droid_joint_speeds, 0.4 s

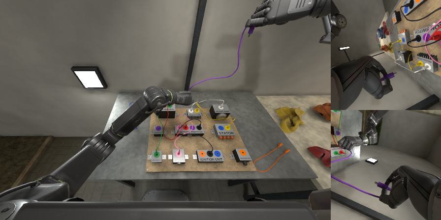R joints 86 66 -45 98 117 -65 -87, 536 -257 531, 86 22 -47, -23 97 4, 1, tips 15 30 90, 15 49 91, 5 38 52, -9 36 47, -18 36 42. L joints 41 13 -47 107 -135 54 108, 533 -106 236, 81 -31 -49, 36 93 -1, 1, tips 15 -29 90, 16 -48 91, 6 -38 53, -9 -35 47, -18 -35 43. Torso joints 821. Base. Head 0 50. Camera 131 -3 621, 64 0 -77, 0 -100 0

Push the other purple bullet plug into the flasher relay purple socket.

[-0.62, 0.36, -0.09, 0.63, -0.21, 0.76, 0.06, 1.00, 0.001, 0.016, -0.011, 0.003, -0.015, -0.010, 0.000, 0.000, 0.000, 0.000, 0.000, 0.000, 0.000, 0.000, 0.000, 0.04, 0.35, 0.15, -0.39, 0.92, -0.23, -0.89, 1.00, 0.000, 0.000, 0.000, 0.000, 0.000, 0.000, 0.000, 0.000, 0.000, 0.000, 0.000, 0.000, 0.000, 0.000, 0.000, 0.000, 0.000, 0.000, 0.000, 0.00, 0.00]
